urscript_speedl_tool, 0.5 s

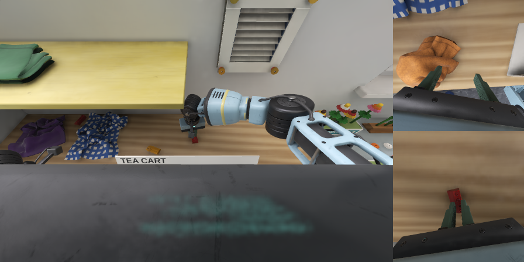R -19 581 355, 0 100 0, -98 0 -22, 13. L -438 499 84, 0 100 0, 95 0 -30, 76. Base. Head 0 57. Camera 625, 0 84 55, 100 0 0

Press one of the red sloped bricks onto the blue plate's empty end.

speedl(in_tool([-0.003, 0.001, 0.023, 0.00, -0.02, 0.00]), a=5) # right
rq_move(224) # right
speedl(in_tool([0.000, 0.000, 0.000, 0.00, 0.00, 0.00]), a=5) # left
rq_move(79) # left
set_base([0.000, 0.000, 0.000])
set_head([0.00, 0.00])
